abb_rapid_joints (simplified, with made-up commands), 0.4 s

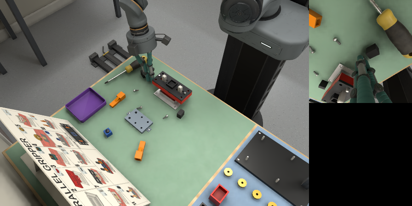R joints -6 70 50 118 16 31 -81, 381 -197 19, 7 27 -96, -22 -93 -28, 6. Torso joints 749. Base. Camera 840 297 809, -40 -42 -82, -69 72 -3
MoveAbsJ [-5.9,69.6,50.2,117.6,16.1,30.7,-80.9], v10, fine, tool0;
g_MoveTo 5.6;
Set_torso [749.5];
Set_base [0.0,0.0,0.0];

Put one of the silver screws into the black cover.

MoveAbsJ [-3.1,65.1,46.1,116.2,10.8,36.7,-78.0], v80, fine, tool0;
g_MoveTo 0.3;
Set_base [0.0,-0.1,0.0];
